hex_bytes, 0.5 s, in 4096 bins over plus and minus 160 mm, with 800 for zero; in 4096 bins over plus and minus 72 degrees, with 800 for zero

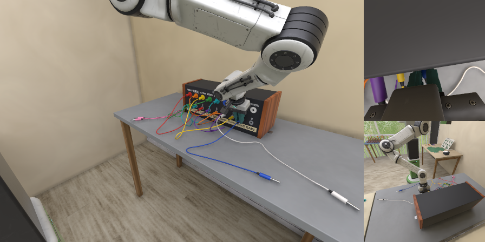R 275 371 742, 28 91 30, 71 1 -70, 13. Base. Camera 1289, -2 45 90, 100 3 0

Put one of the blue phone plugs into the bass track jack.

7D08087E5800800800FEF801800800
